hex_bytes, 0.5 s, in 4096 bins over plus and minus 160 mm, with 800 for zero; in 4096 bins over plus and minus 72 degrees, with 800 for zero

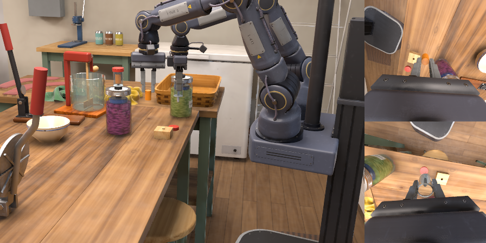R -4 359 1608, 0 100 0, 10 0 -100, 35. L -106 332 1445, 0 100 0, -100 0 -7, 20. Base. Camera 530, 1 29 96, 100 -3 0

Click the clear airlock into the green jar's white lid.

A3A3DD51A8067FA891B3E6A56453A1807802767D73800800800
